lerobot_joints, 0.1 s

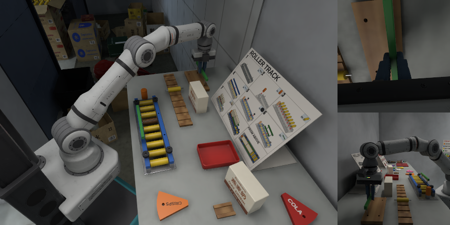R joints 16 51 47 0 82 119, 744 -191 72, 1 0 -100, 71 -71 1, 11. Torso joints 360. Base. Camera -152 -588 683, 60 41 -69, 56 -83 -1
{"j1.pos": 15.7, "j2.pos": 51.4, "j3.pos": 46.6, "j4.pos": 0.1, "j5.pos": 81.5, "j6.pos": 119.2, "grip.pos": 10, "t1.pos": 359.8, "forward.pos": 0.0, "left.pos": 0.0, "turn_left.pos": 0.0}

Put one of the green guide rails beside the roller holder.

{"j1.pos": 15.7, "j2.pos": 51.5, "j3.pos": 47.3, "j4.pos": 0.1, "j5.pos": 80.8, "j6.pos": 119.2, "grip.pos": 0, "t1.pos": 359.8, "forward.pos": 0.1, "left.pos": -0.1, "turn_left.pos": 0.0}
